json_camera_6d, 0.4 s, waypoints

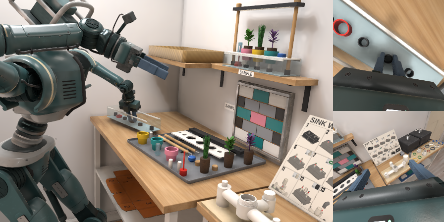R -9 -103 815, 89 44 9, -1 24 -97, 110. L -192 48 1777, 10 85 52, 90 14 -41, 22. Base. Camera 517, 5 -97 -24
{"right": {"position": [-0.009, -0.103, 0.815], "rotation": [0.451, -0.866, -0.215, -0.013, 0.235, -0.972], "gripper": 0.110}, "left": {"position": [-0.192, 0.048, 1.777], "rotation": [0.424, -0.513, 0.747, 0.900, 0.144, -0.412], "gripper": 0.022}, "base": [0.000, 0.000, 0.000]}

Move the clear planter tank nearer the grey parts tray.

{"right": {"position": [-0.009, -0.103, 0.815], "rotation": [0.450, -0.866, -0.215, -0.013, 0.235, -0.972], "gripper": 0.110}, "left": {"position": [-0.196, 0.057, 1.776], "rotation": [0.421, -0.513, 0.748, 0.902, 0.145, -0.407], "gripper": 0.000}, "base": [0.000, 0.000, 0.000]}
